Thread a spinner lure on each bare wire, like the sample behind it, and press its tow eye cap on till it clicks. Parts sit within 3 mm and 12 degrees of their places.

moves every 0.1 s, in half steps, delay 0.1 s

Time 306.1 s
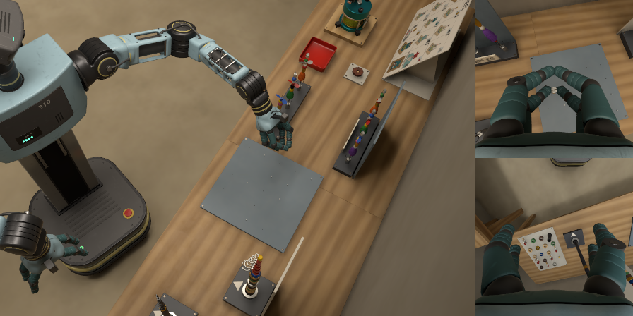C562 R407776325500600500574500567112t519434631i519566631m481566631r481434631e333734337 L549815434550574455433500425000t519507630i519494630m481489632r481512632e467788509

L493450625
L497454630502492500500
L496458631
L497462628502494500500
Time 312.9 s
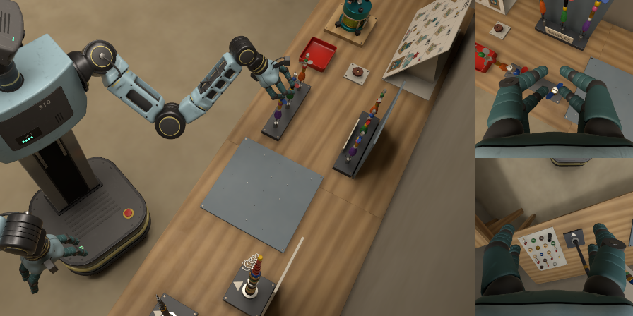C562 R407776325500600500574500567112t519434631i519566631m481566631r481434631e333734337 L552804476567575498498499400016t519516631i519484631m481484631r481516631e462808446

L498494502502452500500
L498494502502452498500
L498494502500452498500
L496494501500452498500
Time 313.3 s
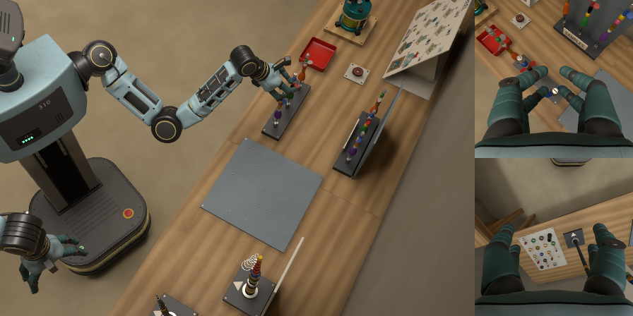C562 R407776325500600500574500567112t519434631i519566631m481566631r481434631e333734337 L552803476564575517526500403016t519516631i519484631m481484631r481516631e461808442

L496492501500452500500
L496494501500452500500
L498494502500452500500
L497494504500456500500
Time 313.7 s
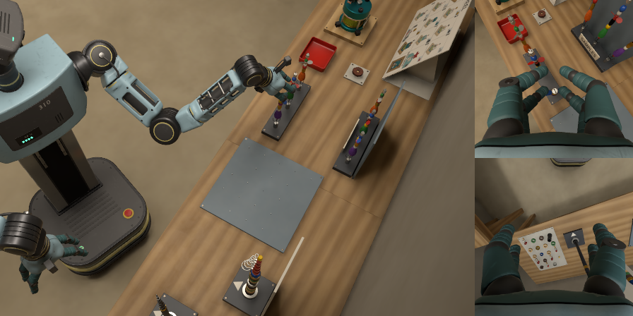C562 R407776325500600500574500567112t519434631i519566631m481566631r481434631e332734337 L552802477557574534552500414016t519516631i519484631m481484631r481516631e461806440

L498494502500464500500
L496496501500474500500
L496498501500482500500
hold
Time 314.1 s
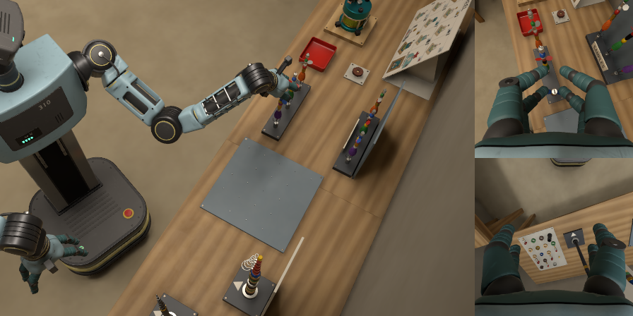C562 R407776325500600500574500567112t519434631i519566631m481566631r481434631e332734337 L551802477548574547570500428016t519516631i519484631m481484631r481516631e462803440

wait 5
L498498500
hold
hold
Lt500495500i500504500m500504500r500495500
hold
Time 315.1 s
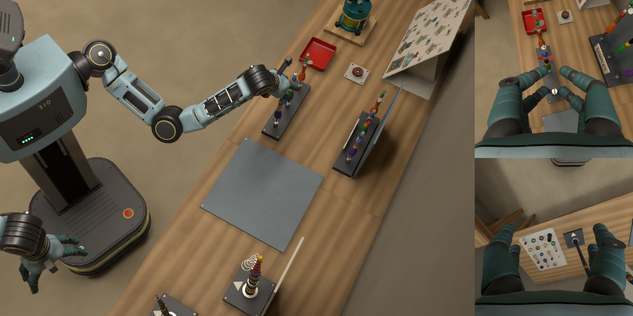C562 R407776325500600500574500567112t519434631i519566631m481566631r481434631e332734337 L551802477546574549573500431016t519516631i519484631m481484631r481516631e463802440

Lt500495500i500504500m500504500r500495500
Lt500495500i500504500m500504500r500495500
Lt500495500i500504500m500504500r500495500
Lt500495500i500504500m500504500r500495500
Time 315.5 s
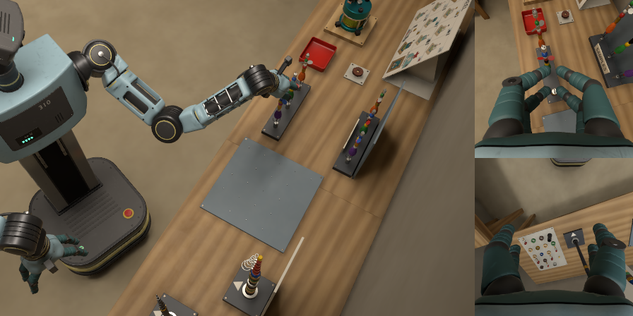C562 R407776325500600500574500567112t519434631i519566631m481566631r481434631e332734337 L551802477546574548573500431005t519510631i519488631m481488631r481511631e463802440

Lt500496500i500504500m500504500r500495500
Li500504500m500504500
L498500500i500505500m500504500
L498504500t500496498i500506498m500505498r500494497
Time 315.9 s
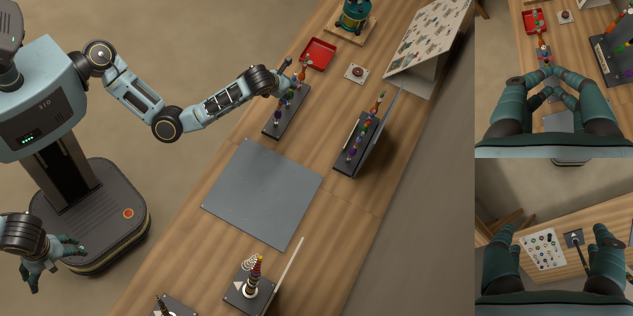C562 R407776325500600500574500567112t519434631i519566631m481566631r481434631e332734337 L551802477546574548573500431000t519505631i519492631m481492631r481506631e463802440

L500508500t500495498m500505498
L500510502r500493497
L498512502m500505498r500494498
L498514502m500503498
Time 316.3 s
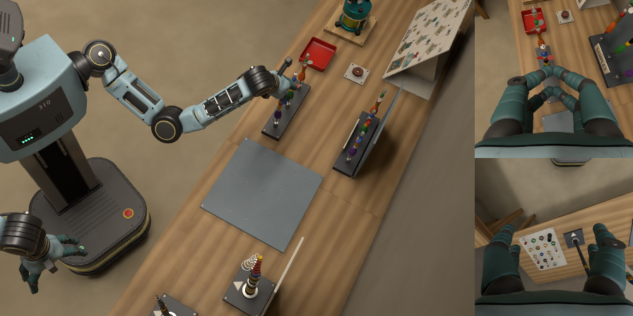C562 R407776325500600500574500567112t519434631i519566631m481566631r481434631e332734337 L552802477546574549573500431000t519505631i519492632m481494631r481504630e462803440

L500518502m500502498r500497498
L502520502r500498498
L502524502m500502499
L504526503t500497498i500505497
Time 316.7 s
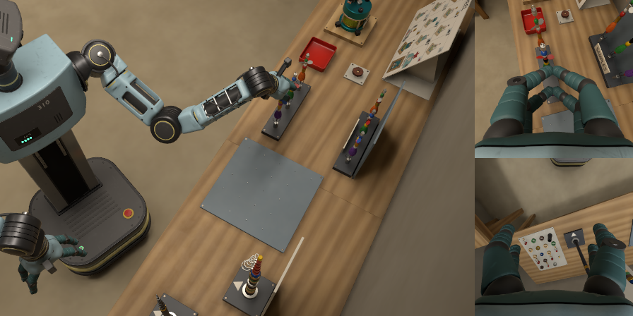C562 R407776325500600500574500567112t519434631i519566631m481566631r481434631e333734337 L551803477546574549573500431000t519505631i519492632m481493630r481506630e462803440

L502520502r500494498
hold
Li500504498m500505499r500493498
Lt500497499
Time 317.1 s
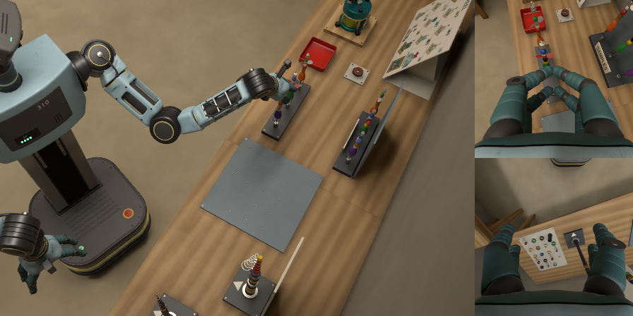C562 R407776325500600500574500567112t519434631i519566631m481566631r481434631e333734337 L551805477547574548573499431000t519505631i519492631m481491630r481508631e462804440

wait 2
L503514505r500492498
L501510504m500506498
L501506504i500504498
L499502504t500498499
L499498504
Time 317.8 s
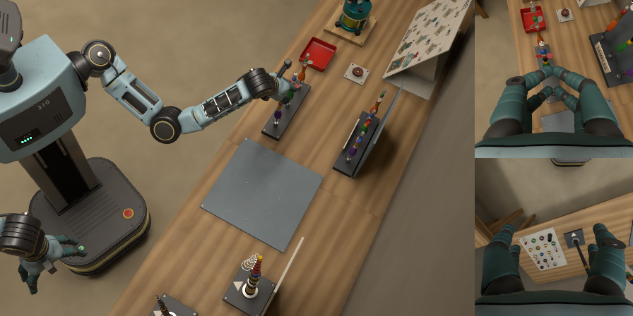C562 R407777325500600500574500567112t519434631i519566631m481566631r481434631e333735337 L551804477546574548573500431000t519505631i519492631m481491631r481507631e462804440

L497494504m500506498
hold
hold
L497496504
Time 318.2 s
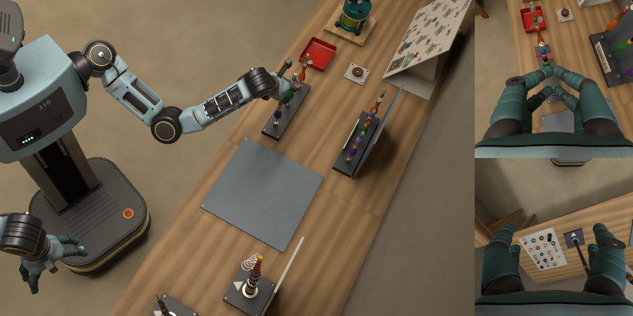C562 R407776325500600500574500567112t519434631i519566631m481566631r481434631e332734337 L551804477546575548573500431000t519505631i519492631m481491631r481507632e462803439

hold
Lr500492497
hold
L498492502t500501499i500501499m500504499r500495498
L496484501t500512501i500490501m500493501r500506500
L491470496t500523501i500479501m500482501r500518500
L486456489t500524500i500477500m500478500r500522499
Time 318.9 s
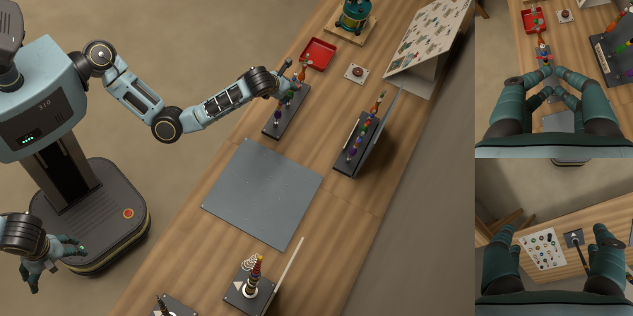C562 R407776325500600500574500567112t519434631i519566631m481566631r481434631e332734337 L551803477546574549573500431008t519512631i519488631m481489631r481510632e462803440

L478444478
L467434468i500492499
L461434460t500502500
L459442460500498500500i500500501m500499500r500502500
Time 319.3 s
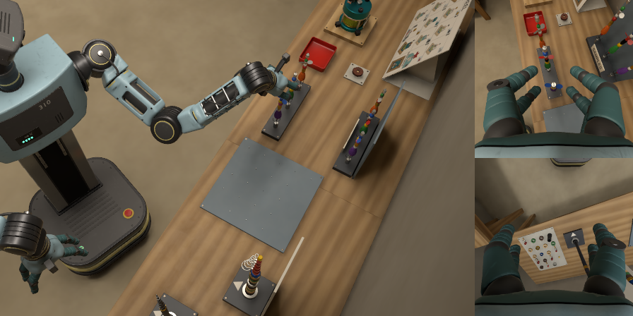C562 R407776325500600500574500567112t519434631i519566631m481566631r481434631e333734337 L548793473546574548572500431047t519532631i519468631m481470631r481529631e463800437

L462458463t500499500i500501500
L469474472
L479486480i500501500
L487494492
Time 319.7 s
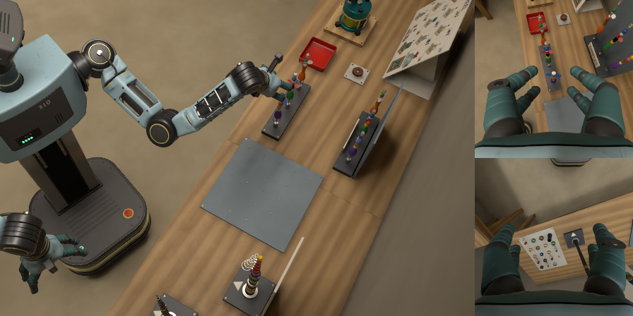C562 R407776325500600500574500567112t519434631i519566631m481566631r481434631e332734337 L542786467546574549573500432046t519531631i519469631m481469631r481530631e460797433

L494498497
hold
hold
hold
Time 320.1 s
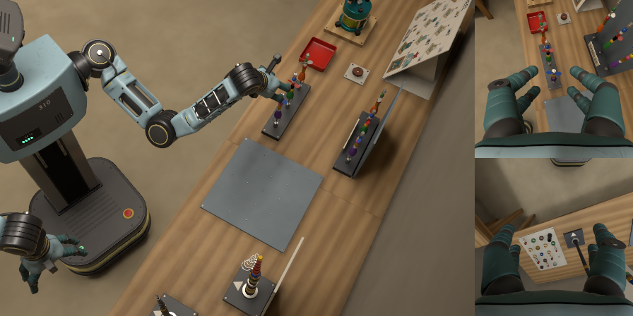C562 R407776325500600500574500567112t519434631i519566631m481566631r481434631e332734337 L541786466546574549573500432046t519531631i519469631m481469631r481530631e460797432

hold
hold
hold
hold
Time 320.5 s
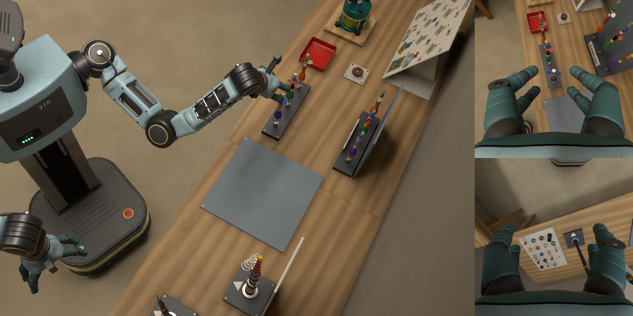C562 R407776325500600500574500567112t519434631i519566631m481566631r481434631e332734337 L541786466546574549573500432046t519531631i519469631m481469631r481530631e460797432

hold
hold
hold
hold
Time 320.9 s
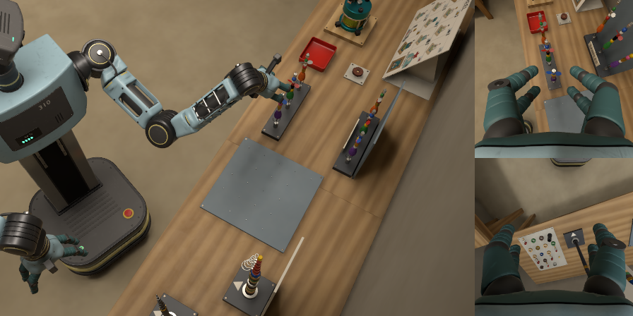C562 R407776325500600500574500567112t519434631i519566631m481566631r481434631e332734337 L541786466546574549573500432046t519531631i519469631m481469631r481530631e460797432

done
